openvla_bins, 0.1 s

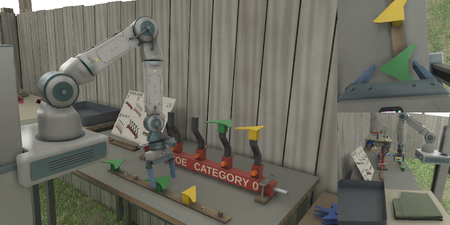R -20 261 1161, 17 98 4, -66 15 -74, 106. Base. Camera 552, 2 -98 -22

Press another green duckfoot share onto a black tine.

128 128 128 128 128 128 246 128 128 128
